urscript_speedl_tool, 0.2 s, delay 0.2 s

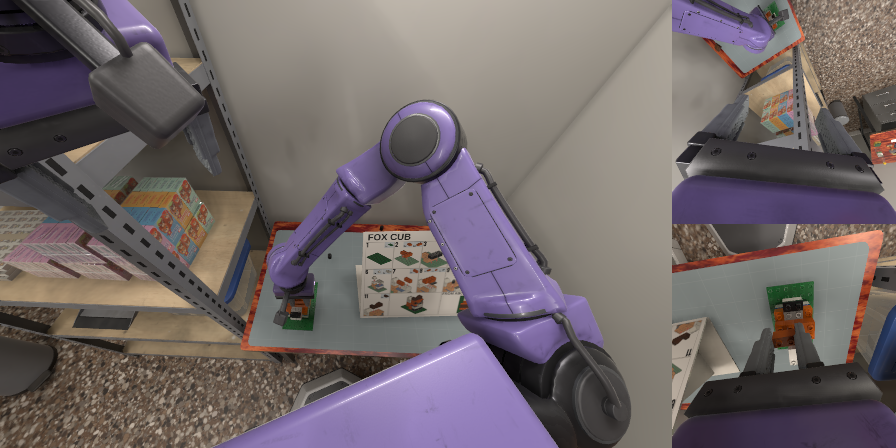R -101 627 230, 0 100 0, -100 0 -1, 30. L -168 137 159, -22 96 20, -69 -1 -73, 94. Base. Camera 757, 0 78 63, 100 0 0

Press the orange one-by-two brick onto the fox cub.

speedl(in_tool([0.001, 0.002, 0.028, -0.01, 0.00, 0.04]), a=5) # right
rq_move(254) # right
speedl(in_tool([0.000, 0.000, 0.000, 0.00, 0.00, 0.00]), a=5) # left
rq_move(0) # left
set_base([0.000, 0.000, 0.00])
